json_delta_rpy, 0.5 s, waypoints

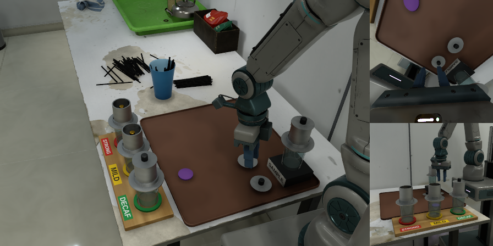R 333 74 118, -10 -10 -99, 70 -71 0, 29. Camera -229 427 743, 74 -23 -63, -29 -96 2

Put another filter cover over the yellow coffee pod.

{"arm": {"position": {"x": -2.2, "y": -41.3, "z": -57.9}, "rotation": {"roll": -0.3, "pitch": 0.3, "yaw": 13.4}}}
